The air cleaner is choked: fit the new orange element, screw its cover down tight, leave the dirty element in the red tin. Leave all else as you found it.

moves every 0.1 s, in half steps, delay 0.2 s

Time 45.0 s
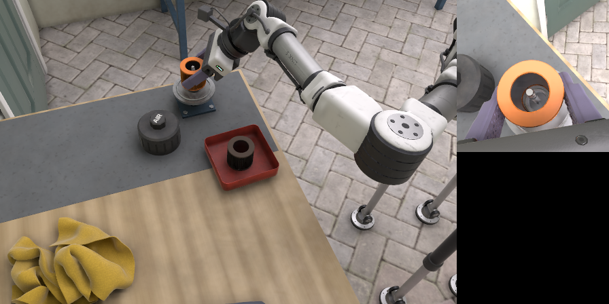C554 R476675431432573509513500599057e560628347

R500514500
hold
hold
R500502500500500500519
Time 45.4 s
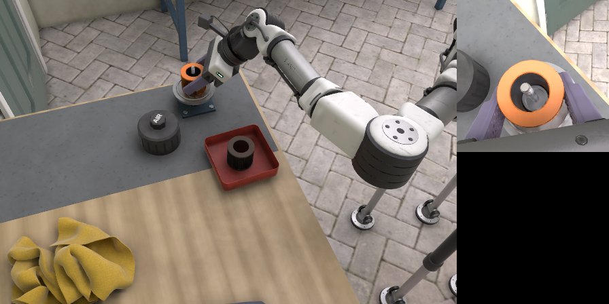C554 R476679431432573509513500599057e560631347

hold
hold
hold
R500496500
R500478500500500498500
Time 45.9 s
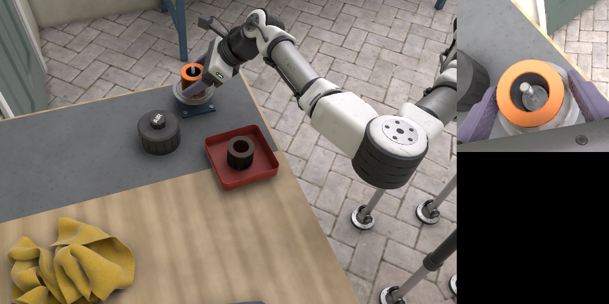C554 R476680431432573509513500599076e559631347

R500460498503498497500
R499458494506492491500
R496470489510486484534
R490484481511480476500
